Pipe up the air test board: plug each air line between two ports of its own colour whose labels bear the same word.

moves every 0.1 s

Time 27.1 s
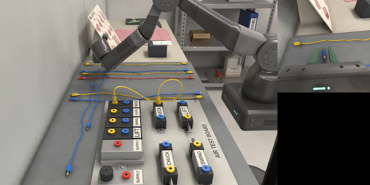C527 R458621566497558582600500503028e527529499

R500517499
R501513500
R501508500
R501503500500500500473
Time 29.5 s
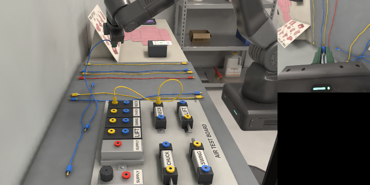C527 R475576504483577562514564424013e562486471

R519494437488520524500
R518500437487520523500
R518506437487521523500
R519513438487521523500
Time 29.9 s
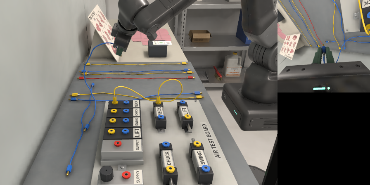C527 R483577477474580554469546417013e573481462

R518521440486521522500
R517528444485521521500
R513536453485520520500
R509540464486518517500
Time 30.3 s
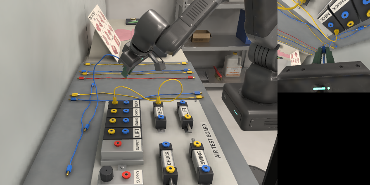C527 R489590455464581547435515426013e575482453

R504539479489515512500
R500535492492511508500
R499527499495506504500
R500517502497503501500
